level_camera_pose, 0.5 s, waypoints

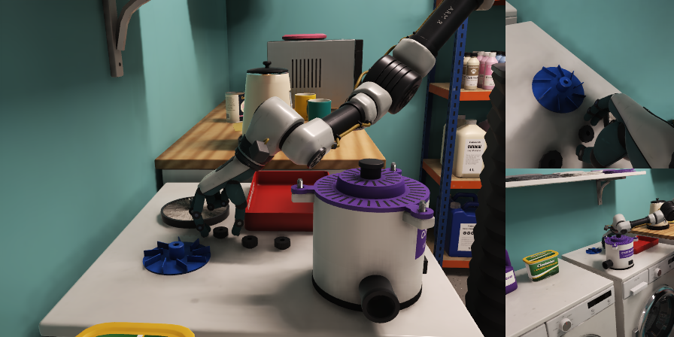R -69 336 753, 0 100 0, -99 0 12, 41, tips 15 19 124, 24 75 126, 6 75 126, -10 42 60, -22 40 54. Base. Camera 354, -1 28 96, 100 3 0
R483584438500600500401500512041t500500500i500500500m500500500r500500500l500500500 B500500500

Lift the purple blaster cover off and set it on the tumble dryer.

R483578438500600500401500512042t500499500i500501500m500501499r500498506l501500504
